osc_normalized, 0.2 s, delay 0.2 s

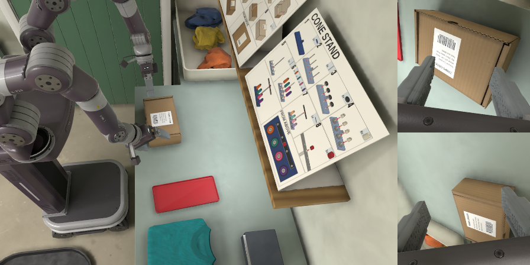R 429 -137 159, 54 25 -80, -82 -6 -57, 94. L 424 129 136, 9 -57 -81, -5 81 -58, 73. Base. Camera 441 -700 1075, 14 53 -83, 99 -15 7

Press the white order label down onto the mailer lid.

[0.000, 0.000, 0.000, 0.000, 0.000, 0.000, -0.99, -0.020, 0.187, 0.049, 0.079, -0.069, 0.002, -0.99, 0.000, 0.000, 0.000]
